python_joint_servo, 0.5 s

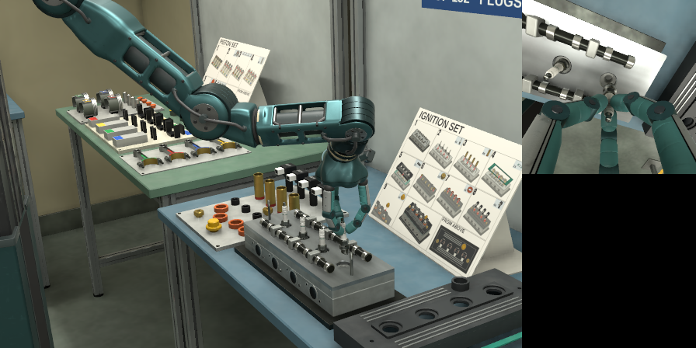R joints 22 41 53 37 -112 69, 547 -126 148, 0 0 -100, 13 -99 0, 5, tips 0 -11 152, 9 5 152, -10 6 152. Torso joints 845. Base. Camera 180 -1392 715, 16 93 -33, 98 -18 -6
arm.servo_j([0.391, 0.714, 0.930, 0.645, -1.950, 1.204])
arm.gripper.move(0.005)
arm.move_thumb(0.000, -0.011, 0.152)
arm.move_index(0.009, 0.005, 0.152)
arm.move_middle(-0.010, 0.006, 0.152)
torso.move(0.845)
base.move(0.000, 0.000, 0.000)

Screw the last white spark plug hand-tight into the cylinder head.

arm.servo_j([0.390, 0.724, 0.805, 0.622, -1.857, 1.134])
arm.gripper.move(0.000)
arm.move_thumb(0.000, 0.001, 0.146)
arm.move_index(-0.003, -0.003, 0.145)
arm.move_middle(0.003, -0.004, 0.144)
